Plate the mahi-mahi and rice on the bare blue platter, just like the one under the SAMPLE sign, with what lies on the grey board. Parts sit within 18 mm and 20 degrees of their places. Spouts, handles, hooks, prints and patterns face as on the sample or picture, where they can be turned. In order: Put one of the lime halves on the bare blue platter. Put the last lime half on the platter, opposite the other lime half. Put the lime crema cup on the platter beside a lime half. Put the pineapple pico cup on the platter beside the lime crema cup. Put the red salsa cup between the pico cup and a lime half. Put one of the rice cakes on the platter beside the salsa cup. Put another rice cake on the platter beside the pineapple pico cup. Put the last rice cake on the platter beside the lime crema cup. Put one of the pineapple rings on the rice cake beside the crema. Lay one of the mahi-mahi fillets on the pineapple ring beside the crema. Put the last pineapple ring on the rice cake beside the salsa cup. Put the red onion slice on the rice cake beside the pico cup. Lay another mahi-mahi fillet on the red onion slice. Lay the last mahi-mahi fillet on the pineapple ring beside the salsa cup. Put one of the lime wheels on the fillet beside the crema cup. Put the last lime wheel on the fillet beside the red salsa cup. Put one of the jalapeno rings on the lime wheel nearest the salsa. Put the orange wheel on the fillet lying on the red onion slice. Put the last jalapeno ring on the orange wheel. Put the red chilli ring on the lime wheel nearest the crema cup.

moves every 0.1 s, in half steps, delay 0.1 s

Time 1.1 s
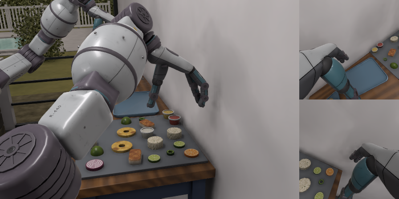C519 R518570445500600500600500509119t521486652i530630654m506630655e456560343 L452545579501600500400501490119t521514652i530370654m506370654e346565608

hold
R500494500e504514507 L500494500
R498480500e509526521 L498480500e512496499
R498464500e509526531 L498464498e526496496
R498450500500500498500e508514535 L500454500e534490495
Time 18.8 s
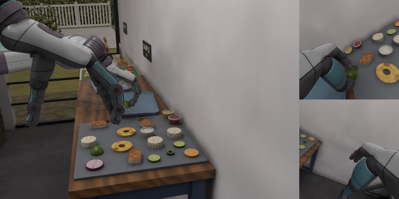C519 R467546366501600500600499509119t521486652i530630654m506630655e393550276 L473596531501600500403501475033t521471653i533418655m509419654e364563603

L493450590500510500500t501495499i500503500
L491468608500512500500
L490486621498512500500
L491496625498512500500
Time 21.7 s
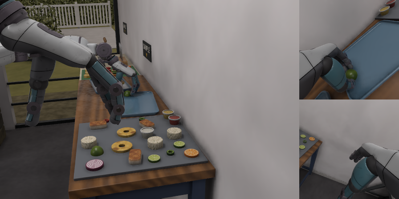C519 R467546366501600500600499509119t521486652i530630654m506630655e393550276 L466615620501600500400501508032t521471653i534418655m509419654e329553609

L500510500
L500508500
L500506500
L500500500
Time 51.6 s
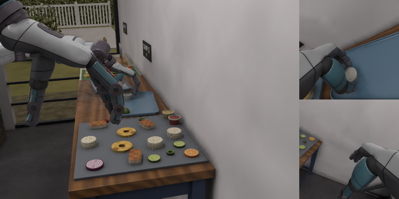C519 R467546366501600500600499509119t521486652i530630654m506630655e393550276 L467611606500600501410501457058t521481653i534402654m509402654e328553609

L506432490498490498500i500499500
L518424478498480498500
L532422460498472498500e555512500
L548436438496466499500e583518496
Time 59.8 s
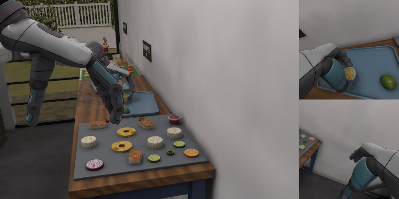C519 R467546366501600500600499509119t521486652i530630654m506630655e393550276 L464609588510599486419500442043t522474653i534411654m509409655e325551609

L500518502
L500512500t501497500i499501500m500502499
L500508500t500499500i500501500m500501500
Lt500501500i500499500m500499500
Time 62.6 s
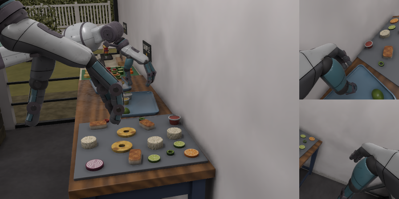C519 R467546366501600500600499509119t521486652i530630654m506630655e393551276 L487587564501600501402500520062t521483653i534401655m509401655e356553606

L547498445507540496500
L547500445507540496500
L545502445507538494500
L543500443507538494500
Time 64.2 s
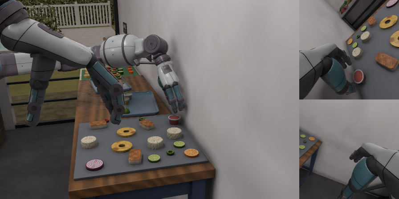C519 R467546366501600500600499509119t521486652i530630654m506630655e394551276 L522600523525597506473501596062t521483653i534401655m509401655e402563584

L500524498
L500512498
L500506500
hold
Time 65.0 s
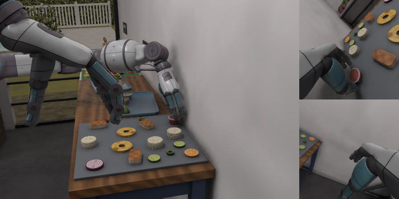C519 R467546366501600500600499509119t521486652i530630654m506630655e394551276 L522606523525597507473501596062t521483653i534401655m509401655e402566584

L502532498t500495500i500505500m500505500
L502520498i500502500m500502500
L500510498t500499500i500501500m500501500
Lm500501500
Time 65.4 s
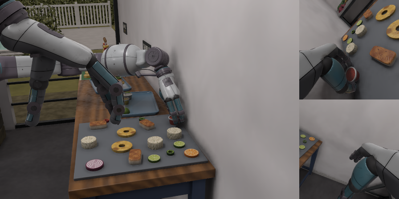C519 R467546366501600500600499509119t521486652i530630654m506630655e394551276 L523612522525597507473500596055t522479653i534404655m509404655e402568583

Lt500497500i500502500m500503500
Lt500499500m500502500
Lt500496500i500505500m500504500
Lt500495500i500505500m500506500
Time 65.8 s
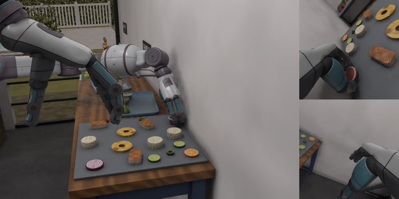C519 R467546366501600500600499509119t521486652i530630654m506630655e394551276 L523612522525597507473500596052t522478653i534405655m509406655e402568583

Li500505500
Lt500496500i500505500m500506500
Lt500499500i500501500m500501500
Lt500496499m500501499
L500494500
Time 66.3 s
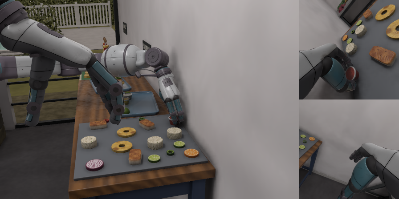C519 R467546366501600500600499509119t521486652i530630654m506630655e394551276 L523612522525597507473501596044t522475654i534410655m509412655e402568583

L500486500t500494499i499503499m500503499
L500472500t500495499
L500464500e502480502
L500460500e502476502
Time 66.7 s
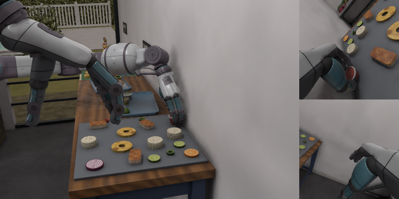C519 R467546366501600500600499509119t521486652i530630654m506630655e394551276 L523609522525597507473501596043t522474653i534410654m509412655e402567583

L500464500
L500478500
hold
hold
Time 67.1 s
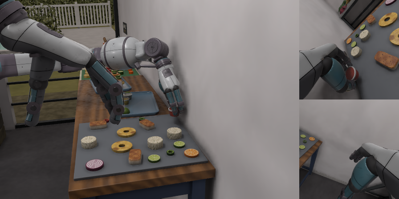C519 R467546366501600500600499509119t521486652i530630654m506630655e394551276 L523602522525597506473501596043t522474653i534410654m509412655e403564583

hold
L500486502
L497470503
L490452508500494500500
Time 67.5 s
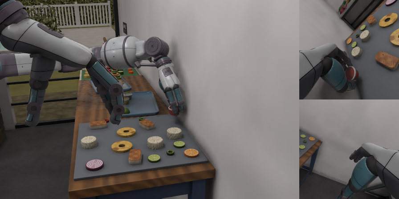C519 R467546366501600500600499509119t521486652i530630654m506630655e394551276 L523600522525597506473501596043t522474653i534410654m509412655e403563583

L478446519500488500500
L460446540500480500500
L439454556500472500500e427472551
L427470567500470500500e408476557
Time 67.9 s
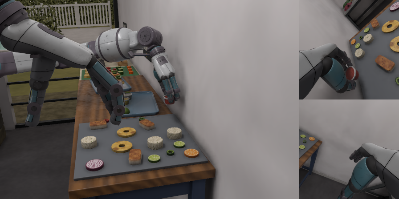C519 R467547366501600500600499509119t521486652i530630654m506630655e393551276 L516590528524597509462500593043t522474653i534410654m509412655e398559587

L422484572498470500500e399484555
L420496573498470500500
L420500573500470502500
L420500573500470502500
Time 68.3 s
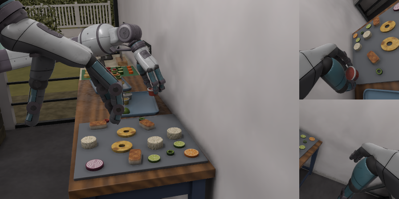C519 R467546366501600500600499509119t521486652i530630654m506630655e393551276 L499587544522597514443501582043t522474653i534410654m509412655e377556599

L422500574500470500500
L420502575500470500500
L420506573500470502500
L423520570500470502500
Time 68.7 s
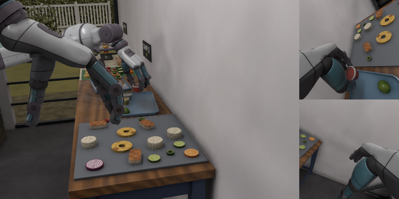C519 R467546366501600500600499509119t521486652i530630654m506630655e393551276 L482587560518597519426501567043t522474653i534410654m509412655e354554606

L430536564500472502500
L444558551500476502500
L461570537500482500500
L480572519
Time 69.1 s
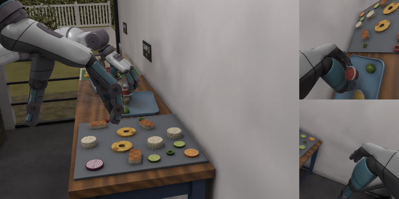C519 R467546366501600500600499509119t521486652i530630654m506630655e393551276 L468596572513597522414500551043t522474653i534410654m509412655e335552609

L492562508
L498544500
L500526500
L500512500
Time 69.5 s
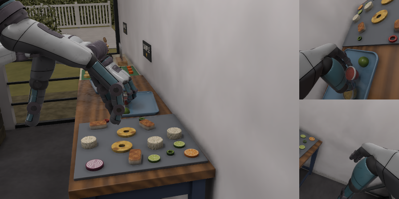C519 R467546366501600500600499509119t521486652i530630654m506630655e393551276 L467608574513597522413500550043t522474653i534410654m509412655e330553609

L500504500
hold
hold
L498508500
L498516500
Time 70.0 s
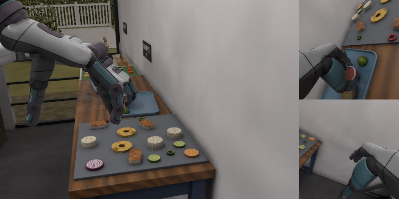C519 R467546366501600500600499509119t521486652i530630654m506630655e393551276 L466609574513597522413500550043t522474653i534410654m509412655e330553609

L498518500500498500500
L500514500t500497500i500502500
Lt500499500i500501500m500501500
L500504500t500501500i500499500m500499500
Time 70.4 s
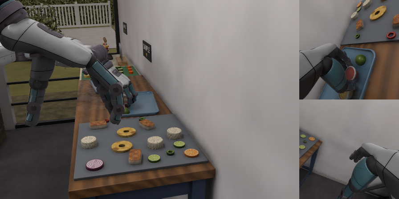C519 R467546366501600500600499509119t521486652i530630654m506630655e394551276 L466612574513597522413500549044t522475653i534410654m509412655e330553609

hold
Li500499500m500499500
Lt500501500i500499500m500499500
Lt500503500i500497500m500497500
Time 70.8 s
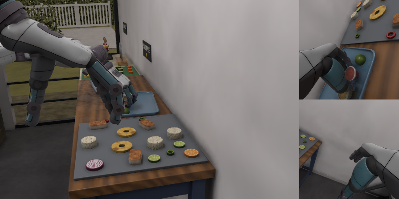C519 R467546366501600500600499509119t521486652i530630654m506630655e394551276 L466613574513597522413500549046t521476653i534409654m509411655e330553609

Lt501500500i500499500m500497500
L500494498t500502500i500497500m500495500
L500484498t500505500i500494500m500493500
L500468500t500509500i500491500m500491500
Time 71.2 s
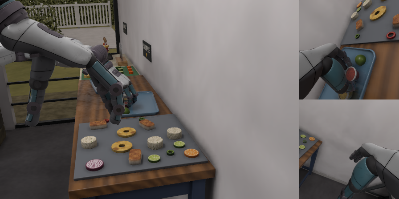C519 R467546366501600500600499509119t521486652i530630654m506630655e394551276 L466612574513597522413500549052t522478653i534406654m509406655e330553609

L500454500t500507500i500494500
L504436491498500500500
L510420479t500501500
L518418453495500503500
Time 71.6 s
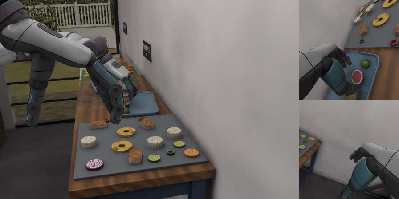C519 R467546366501600500600499509119t521486652i530630654m506630655e394551276 L467600573513597522413501549067t521486653i534399654m509398655e330552609

Re502500500 L530428424493500506500e567498498
L540450401493500506500
L546468383493500504500
L547490377493500504500
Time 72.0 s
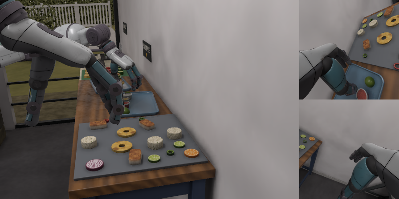C519 R467546366501600500600499509119t521486652i530630654m506630655e394551276 L473587556510598517413501549067t521486653i534399654m509398655e342552608

L546500381493500504500
L544500382493500504500e603506473
L544498382493500504500e600504470
L546498381493500504500e602502463
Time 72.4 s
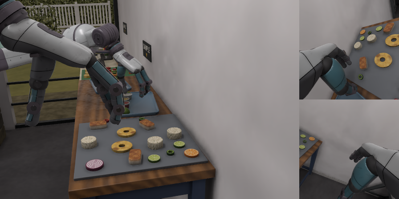C519 R467546366501600500600499509119t521486652i530630654m506630655e394551276 L482587530507599512413500549067t521486653i534399654m509398655e364554604

L545500379493502504500e603506457
L546500381493500504500e602504451
L544500382493500504500e597504448
L544506382490500502500e590506445
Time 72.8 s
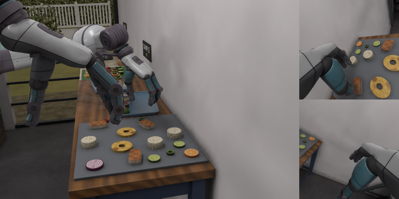C519 R467546366501600500600499509119t521486652i530630654m506630655e394551276 L492587504503600506413500549067t521486653i534399654m509398655e386555595

L542518384490500502500e587512440
L539534399492500502500e572520445
L529556420494500501500e554528455
L519568449
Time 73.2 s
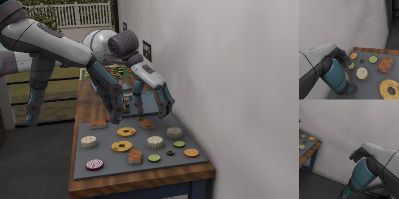C519 R467546366501600500600499509119t521486652i530630654m506630655e394551276 L501592481500600501413500549067t521486653i534399654m509398655e405557582

L508568472
L504554489
L500540498
L500522502
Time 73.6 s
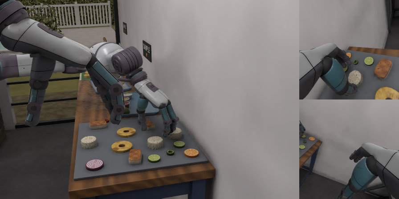C519 R467546366501600500600499509119t521486652i530630654m506630655e394551276 L503605475500600500413500549067t521486653i534399654m509398655e410564578

L500510500
hold
hold
hold
L500510500
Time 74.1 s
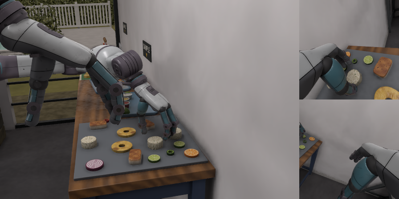C519 R467546366501600500600499509119t521486652i530630654m506630655e394551276 L503607475501600500413501549067t521486653i534399654m509398655e409565578

L502520498
L502528498
L500528500t500498500i500502500m500502500e498506500
L500522500t500495500i500505500m500505500
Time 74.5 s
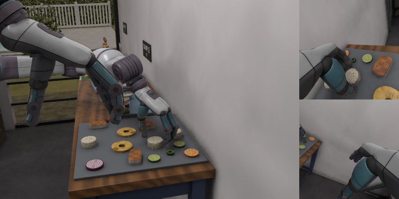C519 R467546366501600500600499509119t521486652i530630654m506630655e394551276 L503611475501600500413501549067t521486653i534399654m509398655e409567577

L500512500t500496500i500502500m500502500
L500506500t500499500i500501500m500501500
Lm500501500
Lt500497500i500502500m500503499
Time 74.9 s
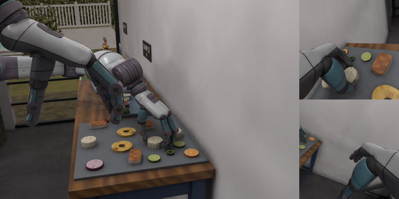C519 R467546366501600500600499509119t521486652i530630654m506630655e394551276 L503614475501600500413501549060t522482653i534402654m509401655e409568578

Lt500499500i500501500m500502500
Lt500496500i500504500m500504500
Lt500496500i500505500m500505500
Lt500496500i500505500m500505500
Lt500496500i500505500m500505500
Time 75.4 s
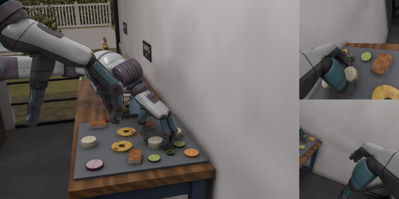C519 R467546366501600500600499509119t521486652i530630654m506630655e394551276 L503614475501600500413501549051t522478653i534407655m509407654e409568578

Lt500501500i500505500m500504500
Lt500497500i500501500m500501500
hold
L500496500t500494499i500501499m500501499
L500490500
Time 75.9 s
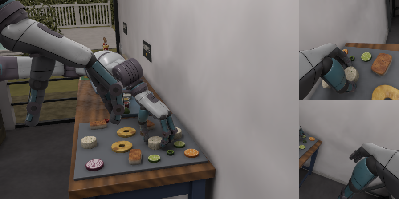C519 R467546366501600500600499509119t521486652i530630654m506630655e394551276 L503613475501600500413501549049t522478654i534409655m509409655e409568578

L500480500i499502500
L500468500m500502500
L500460500
L500460500i500502500
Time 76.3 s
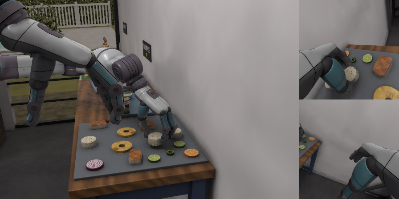C519 R467546366501600500600499509119t521486652i530630654m506630655e394551276 L503608475501600500413501549047t522477653i533409655m509409654e409566578

L500470500
hold
L500496500
hold
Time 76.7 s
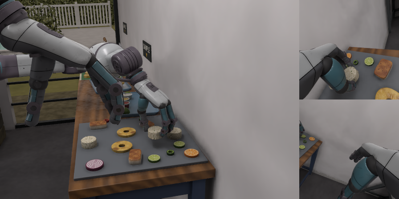C519 R467546366501600500600499509119t521486652i530630654m506630655e394551276 L503604475501600500413501549046t522476653i534409655m509410655e410564577

hold
L500486500
L499470504e500480502
L499454513e495472507
L497444525
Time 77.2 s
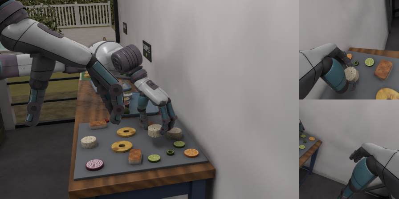C519 R467546366501600500600499509119t521486652i530630654m506630655e394551276 L503601475501600500413501549046t522476653i534410655m509410655e410562578

L493442551
L488448576
L485466601500500502500e442484545
L484480614e431488550
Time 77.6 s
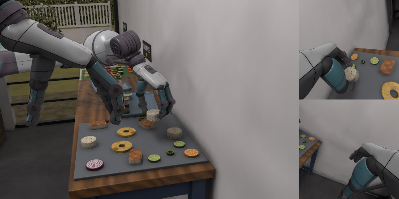C519 R467546366501600500600499509119t521486652i530630654m506630655e393551276 L501589485501600500413501549046t522476653i534410655m509410655e404558583

L483492620t500497500m500503499e423494552
L484498622e422498548
L484500622e427500541
L483498620e428498536
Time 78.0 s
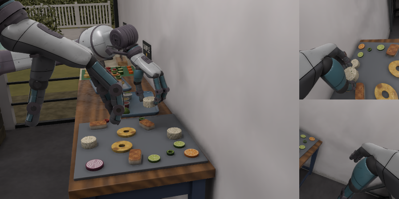C519 R467547366501600500600499509119t521486652i530630654m506630655e394551276 L498587510501600500413501549045t522476653i534410655m509411654e388556593

L481502621e431500532
L482502623e436498526
L481502621e440494524
L483508620
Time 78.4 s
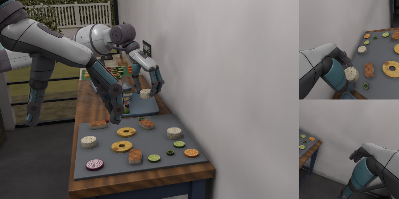C519 R467546366501600500600499509119t521486652i530630654m506630655e393551276 L494587536501600500413501549045t522476653i534410655m509411654e373556600

L484526614500500502500
L486544603t500497500i500502500
L489564578
L493574551500500500500
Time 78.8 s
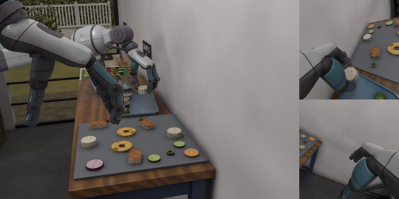C519 R467546366501600500600499509119t521486652i530630654m506630655e393551276 L490592560500600500413500549045t522475653i534410655m509411654e362557604

L495572526
L498560509e490506502
L500542500t500496499i500502499
L500526500
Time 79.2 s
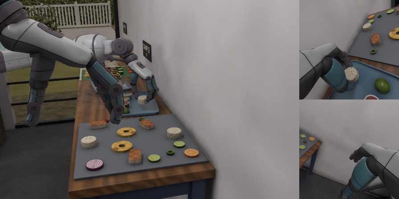C519 R467546366501600500600499509119t521486652i530630654m506630655e394551276 L489607568500600500413500549044t522475653i534411655m509411654e358560605

hold
L500504500
hold
hold
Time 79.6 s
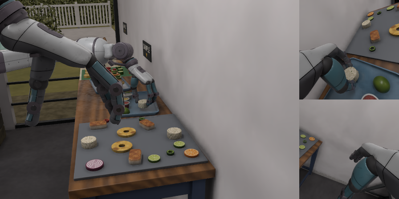C519 R467546366501600500600499509119t521486652i530630654m506630655e394551276 L489610568500600500413500549043t522475653i534411654m509411654e358560605

L500508500
L500516500
L500516500
L500512500t500498500i500501500
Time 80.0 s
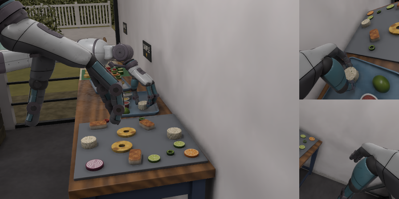C519 R467546366501600500600499509119t521486652i530630654m506630655e394551276 L489612568500600500413500549043t522475653i534411654m509411654e358561605

L500508500t500499500m500501500
Lt500501500i500499500m500499500
hold
L500500500t500501500i500499500m500499500
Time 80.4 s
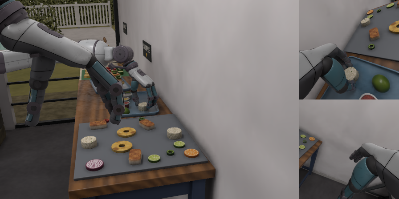C519 R467546366501600500600499509119t521486652i530630654m506630655e394551276 L489614568500600500413500549045t522476653i534410654m509411654e358561605

Lt500501500i500498500m500498500
Lt500503500i500497500m500497500
Lt500507500i500493500m500492500
L500496500t500502500i500497500m500497500
L500486500t500504500i500496500m500495500
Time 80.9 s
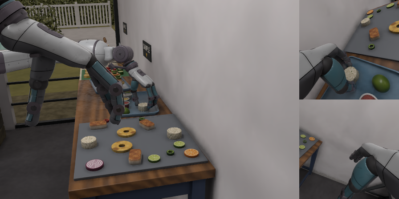C519 R467546366501600500600499509119t521486652i530630654m506630655e394551276 L489614568500600500413500549053t521479653i534406654m509406654e358561605

L500472500t500505500i500494500m500495500
L498456500
L497438495
L493422485500502500500
